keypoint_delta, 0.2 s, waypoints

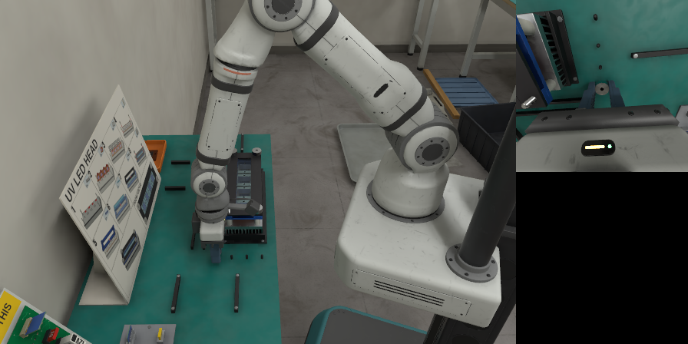R -101 778 706, 0 100 0, 1 0 -100, 24. Base. Camera 1600, 0 61 79, 100 1 0

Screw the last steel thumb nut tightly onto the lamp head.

R500467500499500476499500524 B500500500
